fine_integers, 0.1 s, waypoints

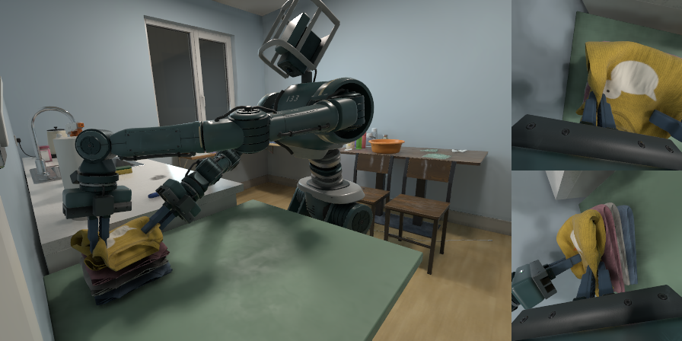R 588 197 924, 79 33 -52, -48 -20 -86, 7. L 685 239 930, 16 5 -99, -91 -39 -17, 5. Base. Camera 540 793 1182, -35 -91 -23, -93 37 -5
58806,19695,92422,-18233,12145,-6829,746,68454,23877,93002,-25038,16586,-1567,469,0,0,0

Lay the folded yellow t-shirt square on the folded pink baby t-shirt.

58847,19657,92225,-18317,12088,-6792,634,68456,23762,92692,-25014,16610,-1562,0,-4,-2,-7
